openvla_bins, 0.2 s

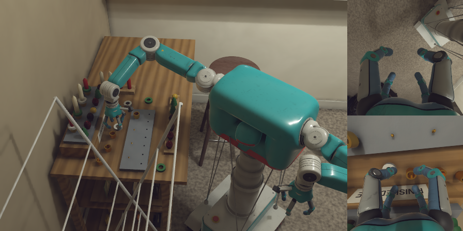R -285 40 1767, 1 73 69, -81 41 -42, 49, tips 0 -31 123, 31 0 123, 0 31 123, -32 0 123. L 436 323 1297, 1 72 70, -74 -46 49, 70, tips 0 42 123, 41 0 123, 0 -41 123, -42 0 123. Base. Camera 2100, 0 -72 -70

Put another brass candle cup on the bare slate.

118 140 123 129 118 120 100 128 128 128 128 128 128 128 128 128 128 128 128 128 128 128 128 128 128 142 128 128 128 128 128 128 128 128 128 128 128 128 128 128 128
